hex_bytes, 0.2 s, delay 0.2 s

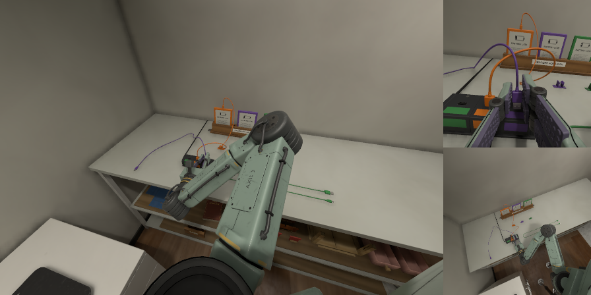R -76 471 469, 26 10 96, 96 -9 -25, 15. Base. Head -20 41. Camera 542, 0 66 75, 100 0 0

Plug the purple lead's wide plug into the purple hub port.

7EC7FC7FE7FA84D83DFFF800800800800800
